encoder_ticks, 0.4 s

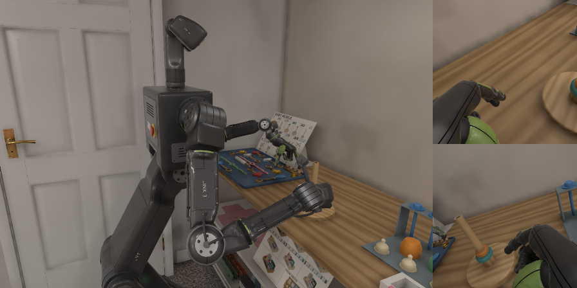R joints -17 29 23 120 81 -57 23, 398 -255 971, 19 85 -49, 98 -19 4, 47, tips 15 4 125, 16 89 126, 6 43 74, -10 40 66, -21 39 60. L joints 46 26 -40 82 58 -67 22, 570 83 929, -18 -38 -91, -94 32 6, 96, tips 15 12 123, 23 -104 125, 6 -103 126, -10 -40 66, -21 -39 60. Torso joints 474. Base. Camera -236 -947 1383, 38 89 -27, 92 -39 0
1851,2382,2310,3417,2969,1397,2313,47,15,4,125,16,89,126,6,43,74,-10,40,66,-21,39,60,2573,2341,1592,2984,2713,1289,2295,96,15,12,123,23,-104,125,6,-103,126,-10,-40,66,-21,-39,60,474,0,0,2048

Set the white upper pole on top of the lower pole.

1851,2381,2310,3419,2968,1397,2314,47,16,4,125,15,89,126,6,43,74,-10,40,65,-21,39,60,2565,2368,1601,2996,2715,1286,2290,87,15,1,124,24,-92,125,6,-94,125,-10,-40,67,-21,-39,60,474,0,0,2048
